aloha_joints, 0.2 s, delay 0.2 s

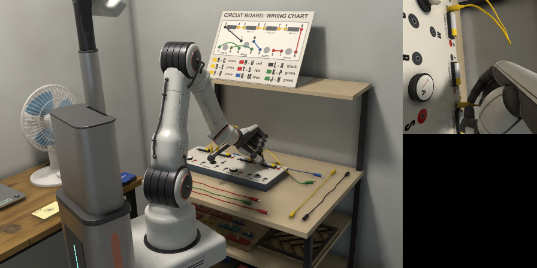R joints -27 14 130 -155 35 98, 644 191 814, 60 -39 -70, 66 74 16, 0, tips 25 53 154, 27 79 156, 9 62 102, -14 57 91, -30 56 81. Torso joints 380. Camera -537 -967 1519, 56 75 -34, 79 -61 -5
[-0.472, 0.246, 2.277, -2.714, 0.609, 1.712, 0.00, 0.025, 0.053, 0.154, 0.027, 0.079, 0.156, 0.009, 0.062, 0.102, -0.014, 0.057, 0.091, -0.030, 0.056, 0.081, 0.380]

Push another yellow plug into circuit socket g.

[-0.472, 0.270, 2.277, -2.741, 0.631, 1.731, 0.00, 0.027, 0.073, 0.143, 0.030, 0.060, 0.145, 0.009, 0.062, 0.094, -0.014, 0.058, 0.084, -0.030, 0.058, 0.076, 0.380]
